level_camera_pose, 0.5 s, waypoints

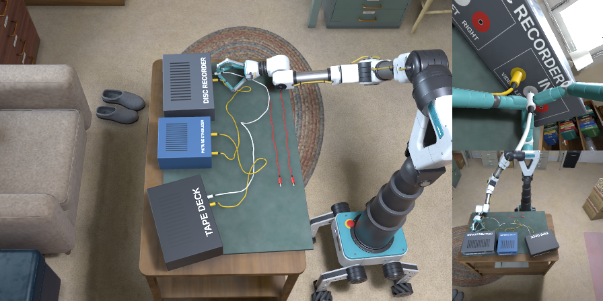R -18 1739 1386, -96 26 4, -9 -47 88, 6, tips 0 -7 165, 12 7 166, -7 4 166. Base. Camera 1785, 2 86 50, 100 -2 0
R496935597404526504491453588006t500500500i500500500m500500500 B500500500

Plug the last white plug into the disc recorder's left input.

R495935597404526504491453588000t500508496i488493494m511494494
